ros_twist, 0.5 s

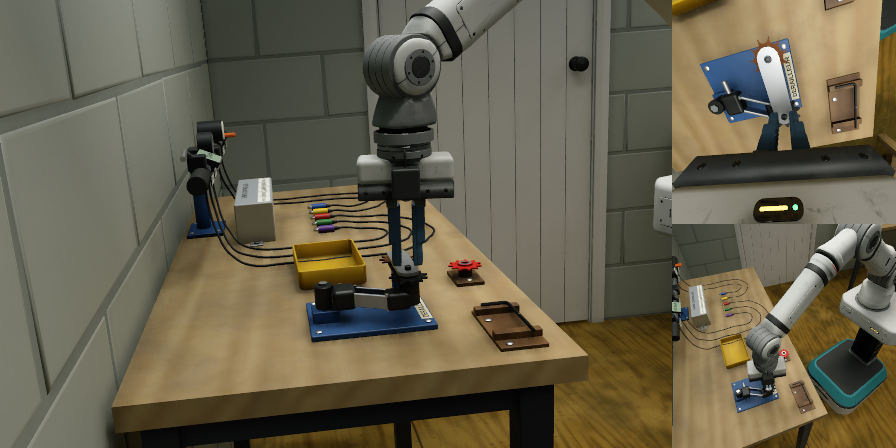R 721 72 92, 1 -1 -100, -90 43 -2, 14. Camera 1099 828 352, -35 -91 -25, -93 37 -7

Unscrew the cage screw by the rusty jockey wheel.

twist: {linear: {x: -0.011, y: -0.040, z: 0.004}, angular: {x: 0.03, y: -0.01, z: -2.04}}
gripper: {position: 0.014}
